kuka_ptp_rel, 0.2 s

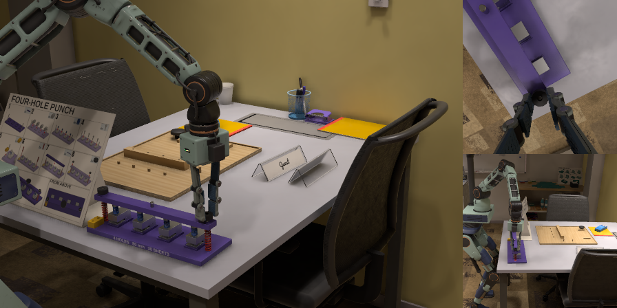R joints 36 46 -30 89 28 53 24, 337 -459 121, 0 1 -100, 99 -16 0, 25. Torso joints 338. Base. Camera -712 -1403 762, 72 60 -34, 63 -78 -2

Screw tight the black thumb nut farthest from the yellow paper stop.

PTP_REL {A1 -3.18, A2 1.44, A3 -4.85, A4 0.14, A5 4.25, A6 1.09, A7 19.67}
GRIP(17.5)
